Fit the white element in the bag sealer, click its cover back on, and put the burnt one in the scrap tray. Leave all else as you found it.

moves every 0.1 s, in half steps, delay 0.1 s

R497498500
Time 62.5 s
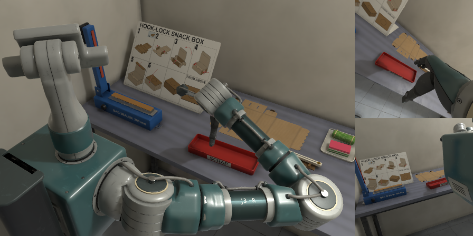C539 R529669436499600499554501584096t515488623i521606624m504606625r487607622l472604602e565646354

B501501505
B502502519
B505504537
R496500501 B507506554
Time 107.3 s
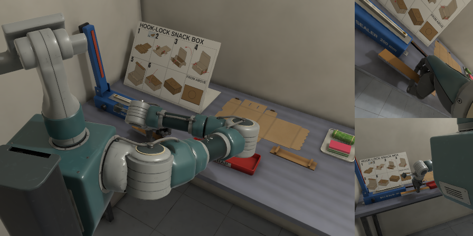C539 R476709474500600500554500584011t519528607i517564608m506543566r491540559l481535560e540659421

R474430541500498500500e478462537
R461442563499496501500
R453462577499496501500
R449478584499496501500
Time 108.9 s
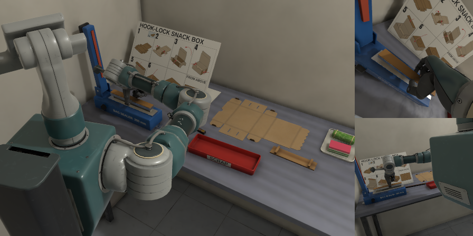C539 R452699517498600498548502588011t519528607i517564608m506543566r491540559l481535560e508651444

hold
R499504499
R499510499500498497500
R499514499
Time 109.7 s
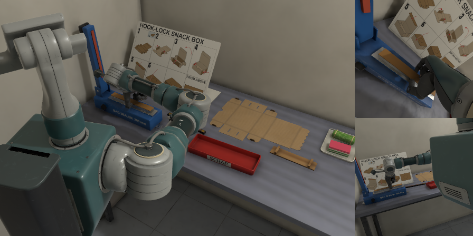C539 R452702517500600499547501588011t519528607i517565608m506543566r491540559l481535560e508653444

R499524499
R499530499
R499534499
R499534499
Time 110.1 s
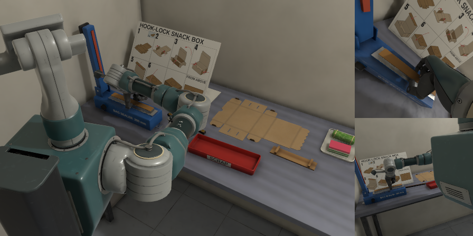C539 R452703517499600500547501588011t519528606i517565608m506543566r491540559l481535560e507654444

R499532499
R499522499
R499514499
R499502499497500500500e501494501
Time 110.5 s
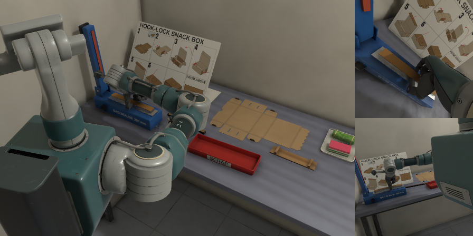C539 R452703517499600499547501588011t519529606i517565607m506543566r491540559l481535560e507654444

R499494499e504488501
R499492499
hold
hold
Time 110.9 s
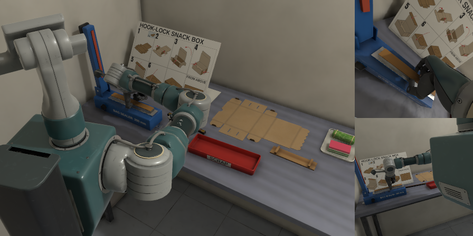C539 R452702517499600498547502588011t519528607i517564608m506543566r491540559l481535560e508652444

Rt501520489i504480488l500499500
Rt500507497i501492497l500499500
Rt500499500i500501500l500501500
Rt499498500l500501500
Rt500498500i500502500
Rt500497499i500502499l501500500
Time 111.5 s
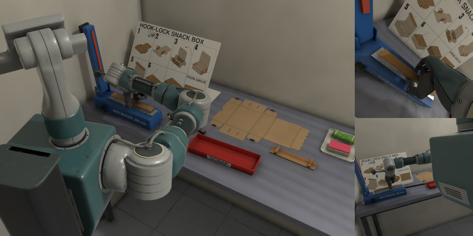C539 R452702517499600498547502588013t519527608i517566609m506543566r491540559l480535560e508652444

Rt499496499i499504499l501500500
Rt499498500
Rm500500503r500500502l500501500
Rt499501500m500500505l499502499
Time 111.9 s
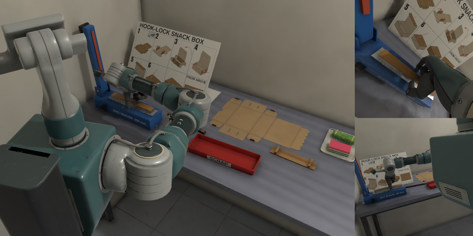C539 R452702517499600498547502588018t519523607i517570608m506543566r491540559l480535560e508652444

R499498499m500500506r499501504l499503499
R499486499r499500504
R499470499i500499500m500500503r500500504
R497456497t499500500r500499503l500501501
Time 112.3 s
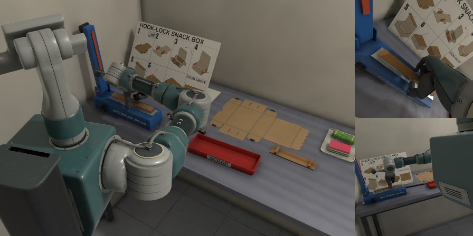C539 R452701517499600498547502588018t518524607i517570608m506543573r490541563l479538559e508652444

R497452497r500500502
R499454499
R499460499
R497476497
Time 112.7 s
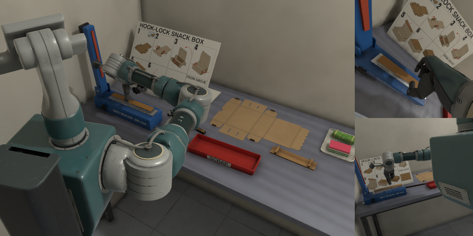C539 R452692517499600498547502588017t517524607i517569608m506543574r490540566l479539560e508648445

R497490497
hold
hold
Rt500500501i500501502m500500501
Rt501494508i500509510m499501511
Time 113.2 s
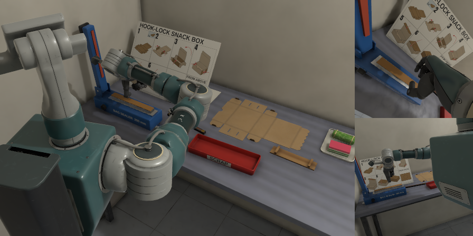C539 R452689517499600498547502588017t517524607i517569608m506543574r490540566l479539560e508646445

Rt501482516i501522516m498514534
Rt500471515i505530513m499544547
Rt500472508i506522506m501558537
Rt498481501i505510501m502548516
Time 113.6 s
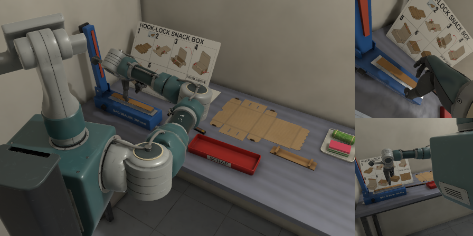C539 R452689517499600498547502588068t517501624i519598625m504569619r490540566l479539560e508646445

Rt498492499i503505499m501525502
Rt498497499
Rm500503499
R513502496500502500500t499509501i500494501m500495499
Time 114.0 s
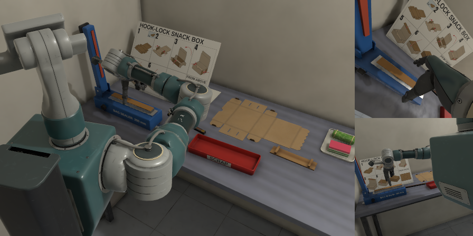C539 R452689517499600498547502588096t515488623i524605624m506606626r490540566l479539560e508646445

R538504489501506499500t500512501i500488501m500489499
R565508482501508499500t500515501i500488501m500488500e552502478
R583510477503510500500t500512500i500489499m500487500e566504469
R594510474503512500500t500512500i500489500m500487501e573504462
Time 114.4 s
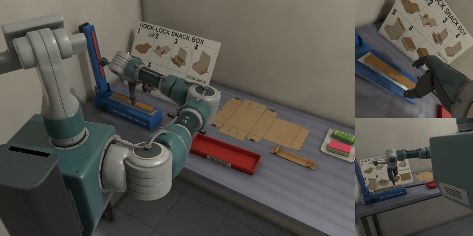C539 R462690514500600499550501586077t515502624i523593626m506595625r490540566l479539560e514647443

R597512474503512497500t500513500i500489500m500488500
R599512476503512497500t500513500i500488500m500488500
R597514474503512497500t500511500i500488500m500488500
R594516474501514499500t500509500i500488500m500488500
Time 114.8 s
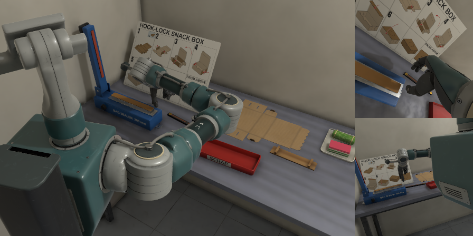C539 R483693510501600501558498582046t515517625i523578625m506579625r490540566l479539560e529648434

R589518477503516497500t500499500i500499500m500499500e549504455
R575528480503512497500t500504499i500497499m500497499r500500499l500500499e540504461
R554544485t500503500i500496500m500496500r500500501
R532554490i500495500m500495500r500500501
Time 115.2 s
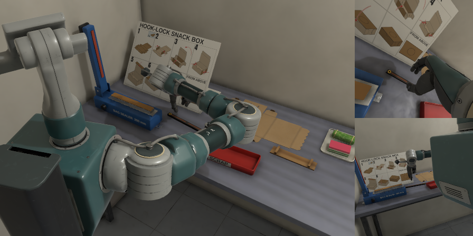C539 R500698505502600503565496576034t515523624i523571625m506572625r490540565l478539560e540650425

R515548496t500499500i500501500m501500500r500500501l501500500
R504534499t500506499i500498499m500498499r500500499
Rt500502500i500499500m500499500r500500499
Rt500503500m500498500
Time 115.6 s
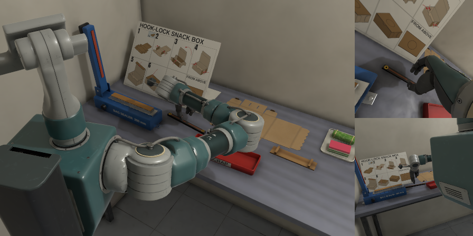C539 R504707505502600503565496576027t515527624i523568625m506568625r490540566l479539559e542654421

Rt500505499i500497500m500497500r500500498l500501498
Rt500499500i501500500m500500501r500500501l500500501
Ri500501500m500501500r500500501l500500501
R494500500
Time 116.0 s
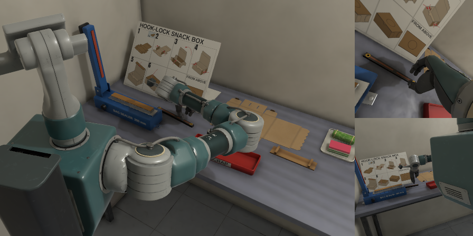C539 R504707505502600503565496576023t515529624i524566625m506566625r490540565l479539559e542654421

R479502516
R462504530
R451504542
R453506540
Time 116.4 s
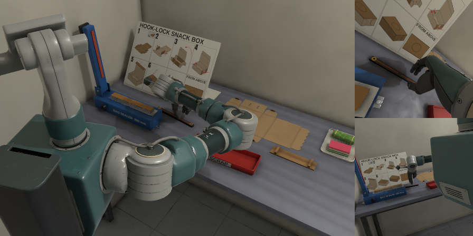C539 R499707509502600503565496576026t515527624i524567625m506568625r490540566l479539560e538655425

R464516529e464504529
R478528517
R490530507
R494526500
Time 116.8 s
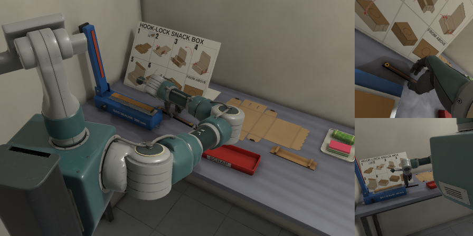C539 R493712515502600503565496576026t515527624i524567625m506568625r490540566l479539560e531656431

R497516497
hold
hold
R499504499
R497506500
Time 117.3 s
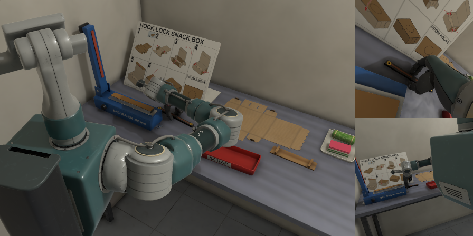C539 R492714515502600503565496576026t515527624i524567625m506568625r490540566l479539560e530658431

hold
R497506500499498499500
Rt501499501
R499506499500500500500
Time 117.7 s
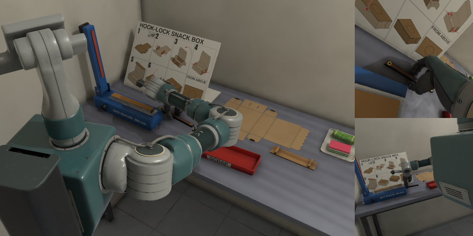C539 R492714515502600503564497577026t514526624i524567625m506568625r490540566l479539560e529658431

Rt501502500i500498500m500498500
Rt501505500i500496500m500496500
Ri500496500m500496500
Rt501505500i500496500m500496500
Rt502506500i500496500m500496500
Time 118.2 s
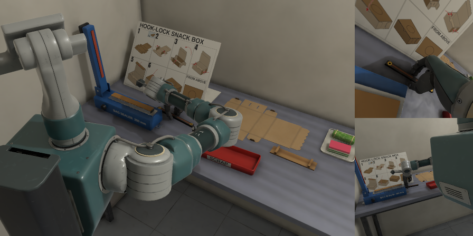C539 R492714515502600503564497577022t513528625i524564625m506564625r490540566l479539560e529658431

Rt502506500i500496500m500496500
Rt502507499i500495500m500495500
Rt502508499i500495500m500495500
Ri500495500m500495500
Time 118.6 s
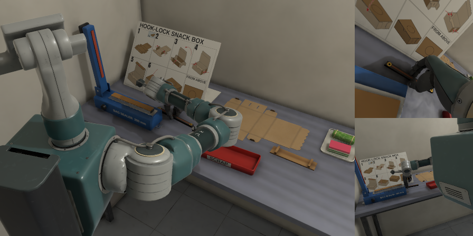C539 R492714515502600503564497577014t514530625i524559625m506559625r490540566l479539560e529658431

Rt501503499i500499500m500500499
Rt502507498i499498499m500499499r500500499l500500499
R500508497t502512497i499496498m500497498r500500497l501500497
Rt502514496m500495498
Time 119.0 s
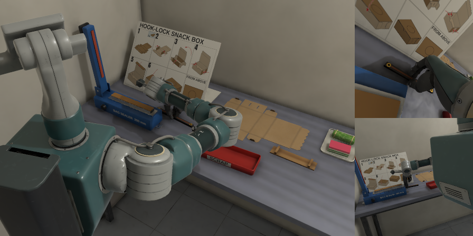C539 R492714515502600503564497577011t514531625i523557626m506558625r490540566l479539559e529658431

R500500497r500500497l501501497
R501492499t502513496i499495498m499495498r500500497l501500497
R501480499r500500497l500500498
R500468497i499494498m499494498r500500497l500500498
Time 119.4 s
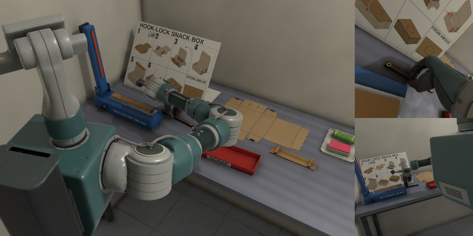C539 R492714515502600502564497576010t514533624i524557625m506558625r490540562l479539555e529658431

R497464497
R496466499r500501497l500501498
R497478500
R499490499
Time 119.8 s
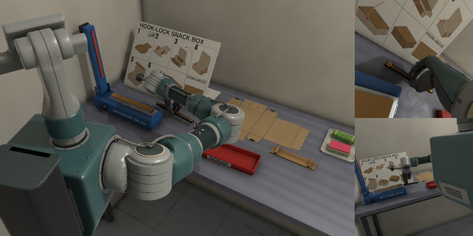C539 R492707515502600503564496576010t514533624i524557625m506558625r490540558l479540553e530656431

Rr500501498l500501499
hold
R500498494
R515494476500498500500r499501499l500501499e525492483
R535490450500496500500e549492461
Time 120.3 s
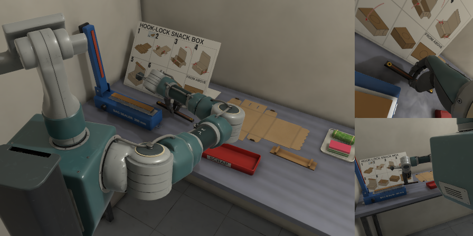C539 R492706515502600503564496576010t514533624i524557625m506558625r490542556l478541552e531655431

R553486428500494500500e568492438
R561484417500492500500e577486424
R565482413500490500500
R565480410499490499500
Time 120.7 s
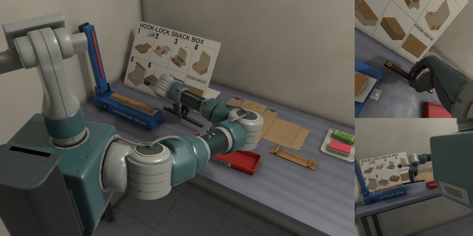C539 R502704502502600503561496579010t514533624i524557625m506558625r490542556l478542551e544653420

R565482410499492499500
R565482410499492499500
R565482410500492500500
R565480410500492500500
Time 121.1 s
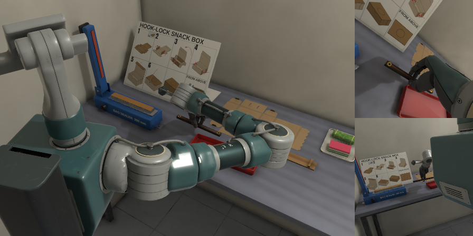C539 R516701484502600503556496583010t514533624i524557625m506557625r490542556l478542551e557649399

R562482416499492499500
R558484423499492499500
R547492434500494500500
R537504447500496500500
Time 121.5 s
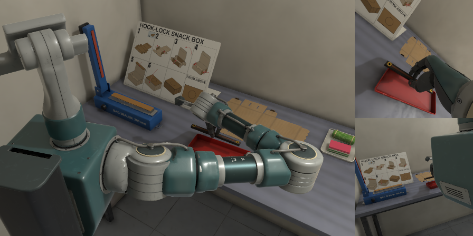C539 R530697466502600503551496586010t514533624i524557625m506557625r490542556l478542551e565643375

R522520466
R511532483497498500500
R501524493t501512497m500494497r500501500
R500508497500500500500
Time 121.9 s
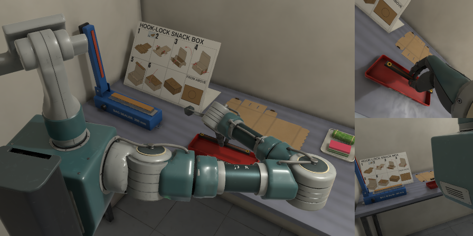C539 R535700458502600503549497587010t514533624i524557625m506557625r490542556l478542551e565641364

hold
hold
R494518500
R492536500500498500500
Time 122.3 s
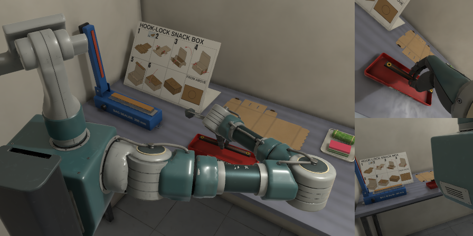C539 R536702458502600503549497587010t514533625i524557625m506557625r490543556l478542551e565641364

R493546499
R496540499e499506507
R496532499e500502506
R497520500
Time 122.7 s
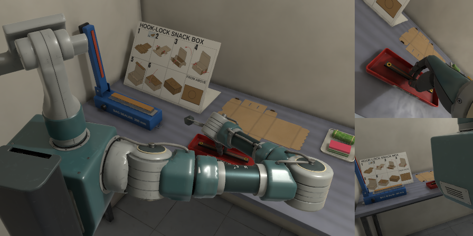C539 R535710458501600502548497587010t514533625i524557625m506557625r490543556l478542551e565643366

R499512499
hold
hold
Rt500509498i499496499m500496498
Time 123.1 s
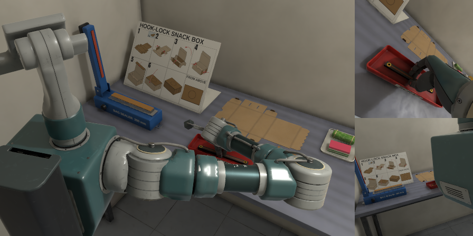C539 R535713458501600503548497587010t514533625i524557625m506557625r490543556l478542551e565644366

Rt500503499i500499499m500498499
Rt500499500i500501500m500501500
Rt500499500i500501500m500501500
Rt500498500i500502500m500502500
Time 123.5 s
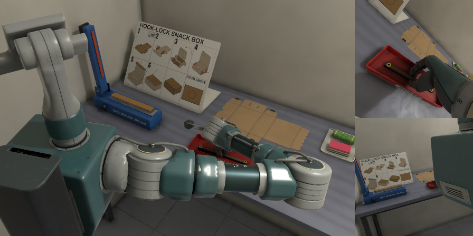C539 R535713458501600503548497587012t514532625i524558625m507559625r490543556l478542551e565644366

Rt500497500i500502500m500502500
Rt500496500i500503500m500503500
hold
Rt501497500
hold
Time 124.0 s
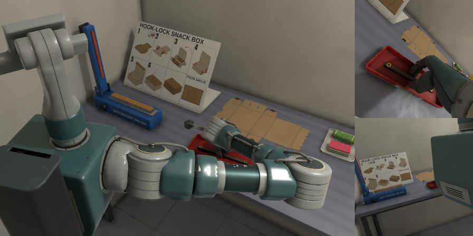C539 R535713458501600503548497587019t514528625i524562625m507562625r490543556l478542551e565644366

R497496497
R497480497
R497458500t500501500i500501500m500501500r500499502l500499501
R497436500t500503500r500498504l501498503
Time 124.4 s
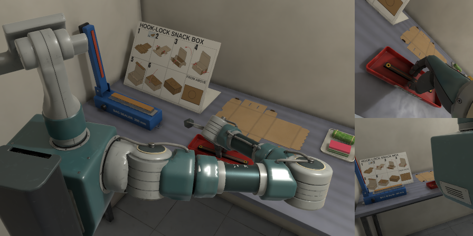C539 R535710458501600503548497587020t514527625i524562625m507562625r490543556l478542551e565643366

R497420497r500497505l501498506
R497412497r500499506l500499503
R497416497l500500502
R497430500r500500504l500500502
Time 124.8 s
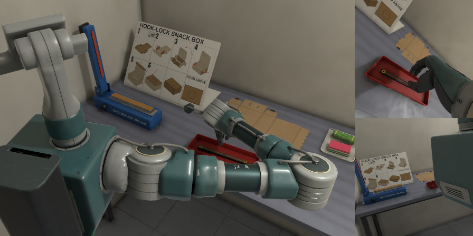C539 R535694458502600503548497587019t515530625i524563625m507563625r490540562l478540556e565640364

R499448499r500500502
R499472499r500500502
Rl501500502
hold
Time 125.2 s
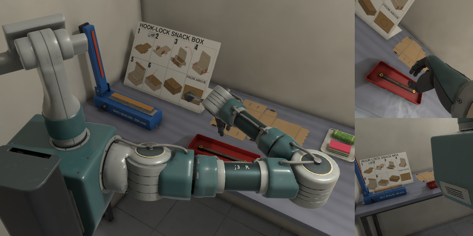C539 R535685458502600503548497587018t515530625i524563625m507563625r490540565l478540558e565638363

hold
Rl500499501
Rt500501500
R496498499
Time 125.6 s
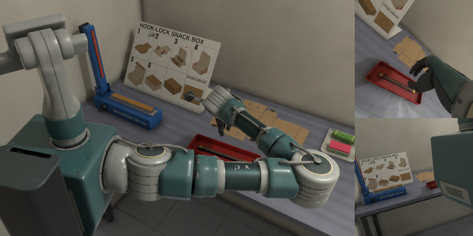C539 R535686458502600503548497587018t515530625i524563625m507563625r490540566l479539559e565638363

hold
hold
hold
hold
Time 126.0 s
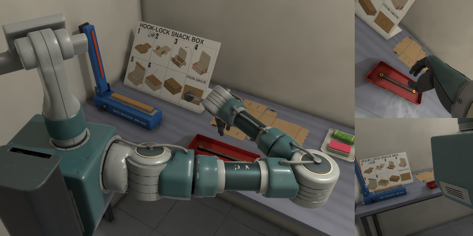C539 R535685458501600503548497587018t515531625i524563625m507563625r490540566l478539560e565638363

done
